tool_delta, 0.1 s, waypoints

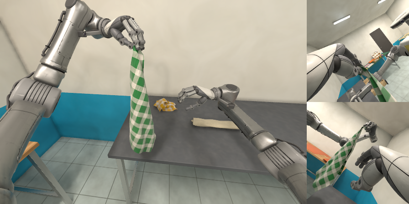R 156 320 523, -76 64 -6, -64 -77 -5, 50, tips 13 18 134, 25 84 135, 7 84 135, -11 84 132. L -56 51 454, 61 71 -37, -60 71 37, 0, tips 19 -52 132, 27 -61 137, 7 -56 135, -12 -52 131. Base. Head 6 30. Camera 1413, 0 50 86, 100 0 0

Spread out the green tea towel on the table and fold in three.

R501503500500499501499t500500500i500499500r500501500 L502499501500500500501t500493497i497512496m500503499 B499501500 E499502
